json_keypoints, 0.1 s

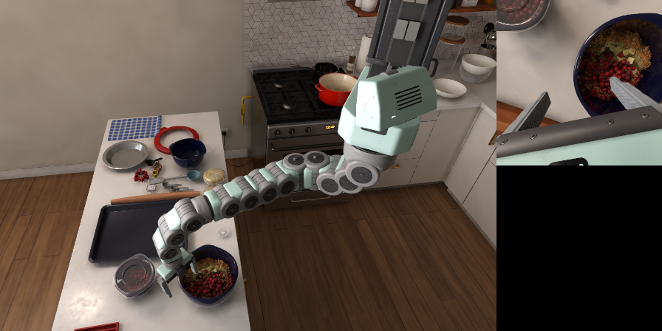R 493 -479 178, -9 3 -100, -95 29 9, 110. Base. Camera 994 34 1337, -67 -33 -66, -44 90 0
{"arm": {"points": [503.8, -482.2, 297.5, 555.3, -497.3, 172.1, 431.7, -459.7, 183.9]}, "base": [0.0, 0.0, 0.000]}

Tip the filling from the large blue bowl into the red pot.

{"arm": {"points": [508.9, -474.1, 260.9, 542.9, -484.2, 137.4, 455.3, -457.7, 145.3]}, "base": [0.1, -0.1, 0.000]}
